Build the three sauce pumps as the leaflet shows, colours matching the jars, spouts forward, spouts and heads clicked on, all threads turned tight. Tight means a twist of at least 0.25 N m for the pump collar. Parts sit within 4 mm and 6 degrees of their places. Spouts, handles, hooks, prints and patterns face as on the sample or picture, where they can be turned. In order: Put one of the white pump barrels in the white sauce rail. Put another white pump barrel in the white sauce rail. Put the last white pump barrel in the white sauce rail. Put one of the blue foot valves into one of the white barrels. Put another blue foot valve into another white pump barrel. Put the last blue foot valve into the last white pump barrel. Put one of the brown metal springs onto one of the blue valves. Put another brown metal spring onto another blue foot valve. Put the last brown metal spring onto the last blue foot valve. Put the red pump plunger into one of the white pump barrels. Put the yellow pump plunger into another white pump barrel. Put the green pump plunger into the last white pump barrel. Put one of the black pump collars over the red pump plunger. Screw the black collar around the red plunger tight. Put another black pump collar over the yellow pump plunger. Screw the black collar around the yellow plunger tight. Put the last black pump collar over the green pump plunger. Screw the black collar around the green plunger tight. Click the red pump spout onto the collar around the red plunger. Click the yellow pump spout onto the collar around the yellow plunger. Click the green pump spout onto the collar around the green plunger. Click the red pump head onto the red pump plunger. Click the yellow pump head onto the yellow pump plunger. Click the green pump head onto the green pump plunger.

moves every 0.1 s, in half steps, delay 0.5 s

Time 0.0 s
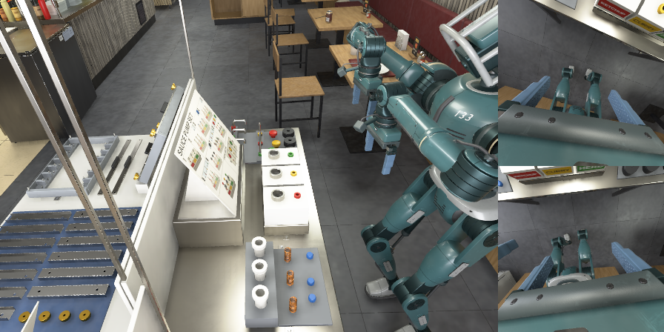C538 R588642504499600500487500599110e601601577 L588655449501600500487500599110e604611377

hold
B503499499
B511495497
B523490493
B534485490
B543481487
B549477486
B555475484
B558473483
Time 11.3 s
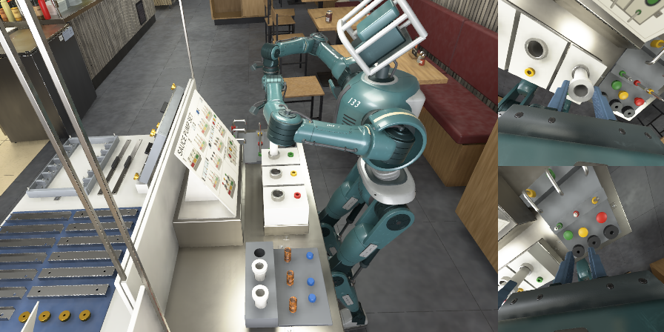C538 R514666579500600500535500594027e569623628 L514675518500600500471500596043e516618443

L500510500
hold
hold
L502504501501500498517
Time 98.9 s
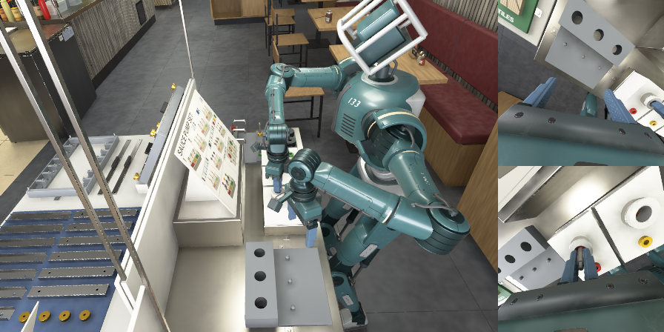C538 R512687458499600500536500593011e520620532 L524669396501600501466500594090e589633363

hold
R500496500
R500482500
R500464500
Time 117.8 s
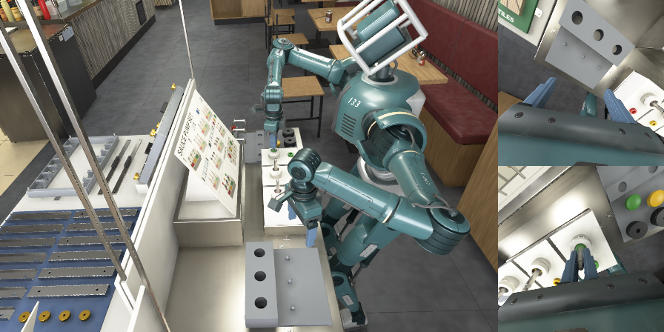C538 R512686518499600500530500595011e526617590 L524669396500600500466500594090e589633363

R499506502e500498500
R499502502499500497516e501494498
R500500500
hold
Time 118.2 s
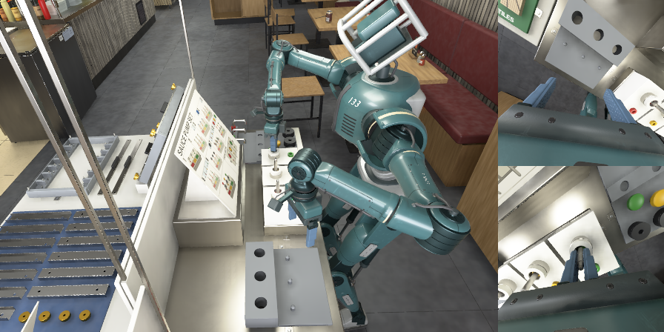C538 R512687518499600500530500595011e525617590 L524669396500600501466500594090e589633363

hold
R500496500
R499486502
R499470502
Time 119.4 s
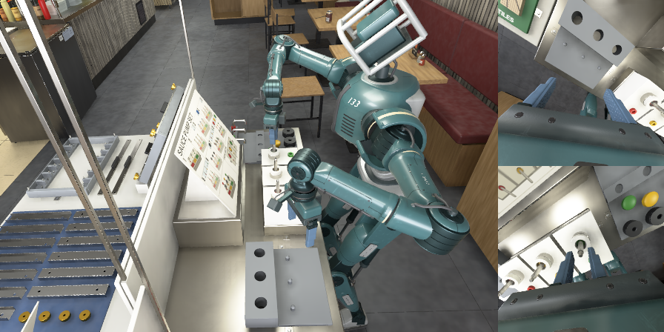C538 R512676519499600500530500595029e528611591 L524669396501600501466500594090e589633363

R538562569501514498500
R535570564501514498500
R532576557500514500500
R531580554500514500500
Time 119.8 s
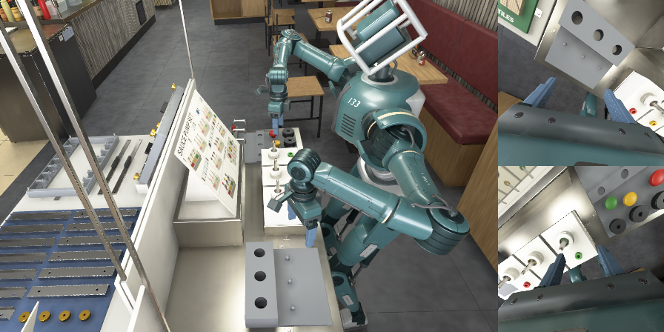C538 R518671530499600500535500594065e536610603 L524669396501600501466500594090e589633363

R530582553500514500500
R527582547500514500500
R520574535500512500500
R514562526e521520509
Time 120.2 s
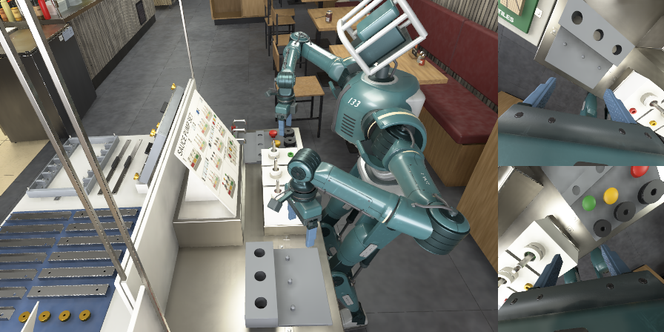C538 R527686547499600500546500589073e551621619 L524669396501600501466500594090e589633363

R507544514502504501500
R503528507
R500512500
hold
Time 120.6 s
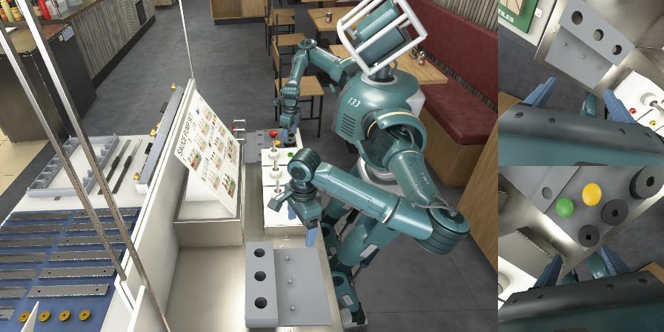C538 R534704558499600500554500584073e561631626 L524669396500600501466500594090e589633363

R498500499
hold
hold
hold
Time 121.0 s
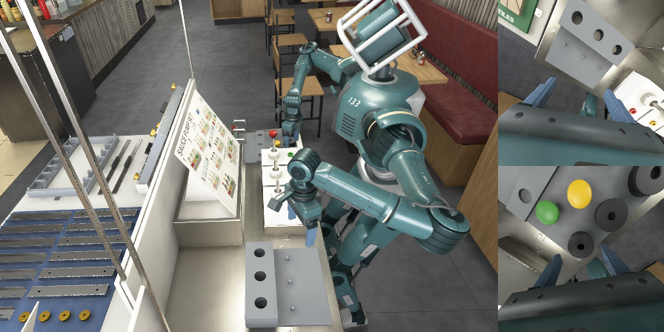C538 R535713561499600501557500582073e562633627 L524669396501600500466500594090e589633363

R500514500
R502528501
R502538501
R500540500
R500536500
R501530498
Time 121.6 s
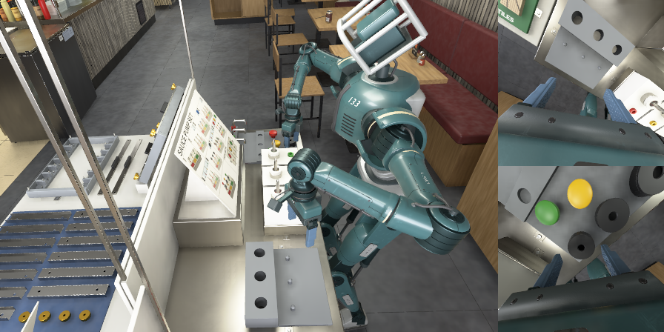C538 R535713561499600501557500582073e561633626 L524669396501600501466500594090e589633363

R500520500
R500512500e503516499
Re504512501
hold
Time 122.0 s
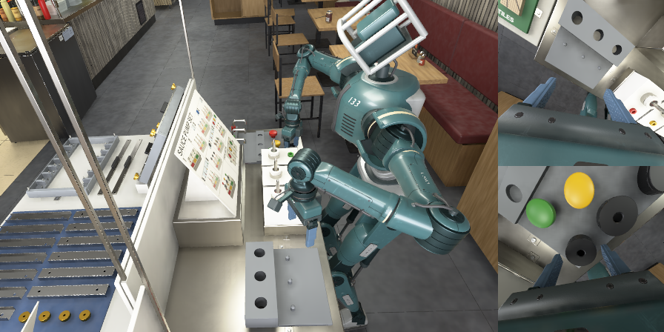C538 R535720561499600501557500582073e559636625 L524669396501600500466500594090e589633363

hold
R500500500500500500460
R500500500500500500460
R500500500500500500460
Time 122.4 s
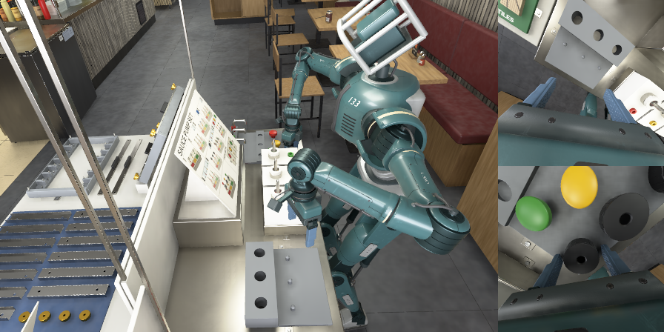C538 R535725561499600501556500583073e558638625 L524669396501600501466500594090e589633363

R500500500500500500460
R500500500500500500490
R500500500500500500490
R500496500500500500490
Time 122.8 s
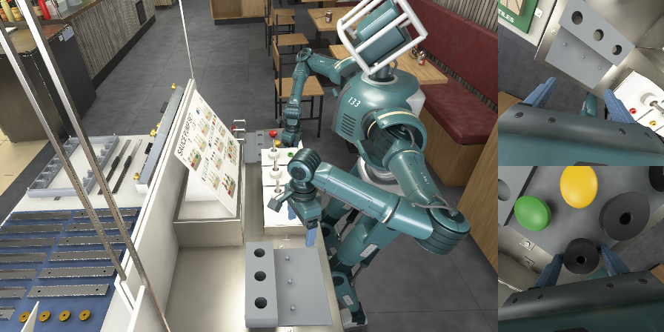C538 R535725561499600501557500582069e558639625 L524669396501600501466500594090e589633363

R500482500
R500464500
R499440497
R498420492
R497416483
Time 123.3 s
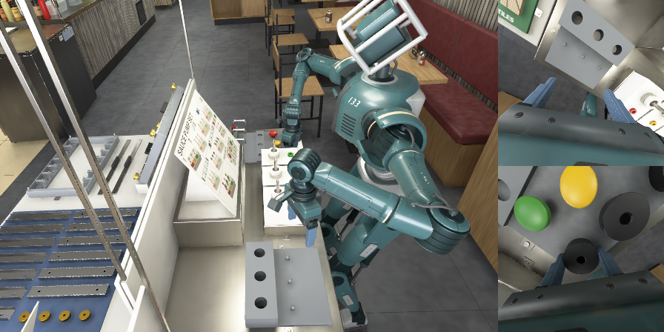C538 R535725561499600501557500582057e558639625 L524669396501600501466500594090e589633363

R494420477501498498500
R493432474501490498500e474468488
R493442471500480500500e471468483
R490440457500470500500e456464476
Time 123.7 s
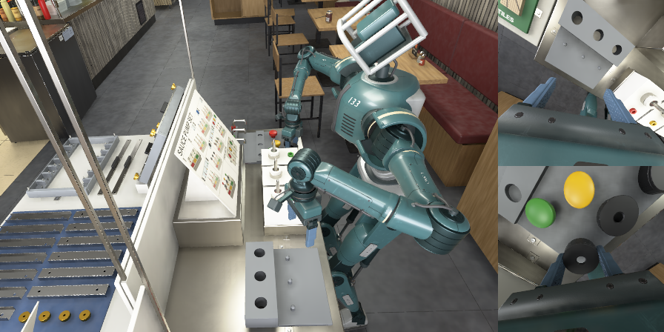C538 R535715561499600501557500582057e562635626 L524669396501600500466500594090e589633363

R486432445500462500500
R484426434501460498500
R481426427501462498500
R479428419498462499500
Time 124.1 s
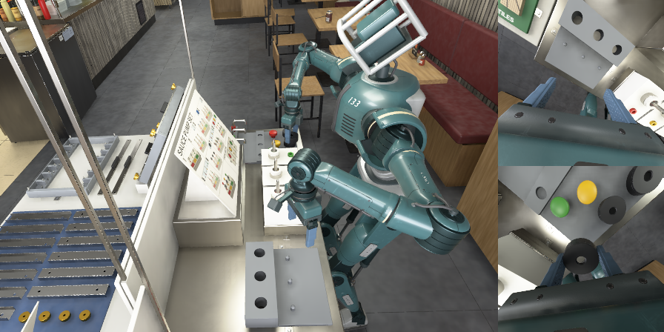C538 R534699555499600501553500585057e557629624 L524669396501600500466500594090e589633363

R480438417498464499500
R480454422500468500500e447462429
R483470428500470500500e454472431
R481478423497468501500e457482428
